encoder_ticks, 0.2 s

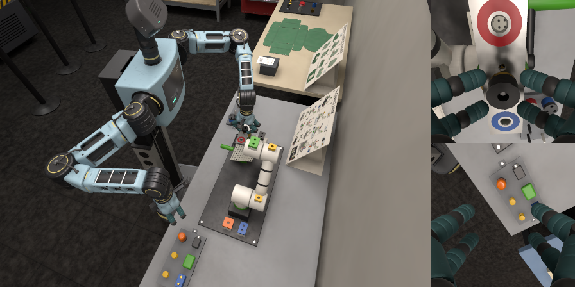R joints 98 131 -94 137 -92 95 -134, 220 -460 1075, 0 0 -100, 76 -64 0, 58, tips 18 -37 131, 19 37 131, -19 37 131, -19 -37 131. L joints 85 26 -105 103 -98 74 -115, 412 52 954, -1 0 -100, -97 23 1, 28, tips 19 22 109, 19 -22 109, -19 -22 109, -19 22 109. Torso joints 805. Base. Camera 486 -736 1896, -17 58 -80, 98 21 -6
3160,3540,981,3603,1003,3127,520,58,18,-37,131,19,37,131,-19,37,131,-19,-37,131,3016,2349,848,3220,931,2888,739,28,19,22,109,19,-22,109,-19,-22,109,-19,22,109,805,0,0,2048

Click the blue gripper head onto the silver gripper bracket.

3160,3540,981,3603,1003,3127,520,58,18,-38,131,19,37,131,-19,38,131,-19,-38,131,3032,2357,860,3235,946,2904,741,28,19,22,109,19,-22,109,-19,-23,109,-19,22,109,805,0,0,2048
